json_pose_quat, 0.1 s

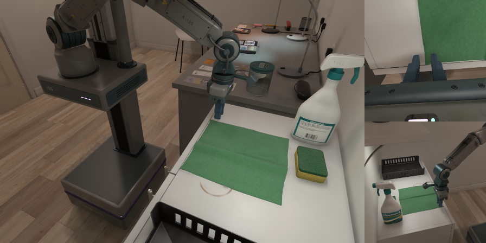R 63 626 838, 0 -1 -100, 100 0 0, 20. Camera 666 776 1255, -73 -35 -59, -42 91 -1
{"arm": {"position": [0.063, 0.626, 0.838], "rotation": [0.003, 0.708, 0.706, -0.002], "gripper": 0.020}}

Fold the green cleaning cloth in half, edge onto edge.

{"arm": {"position": [0.066, 0.625, 0.829], "rotation": [0.006, 0.705, 0.709, 0.000]}}
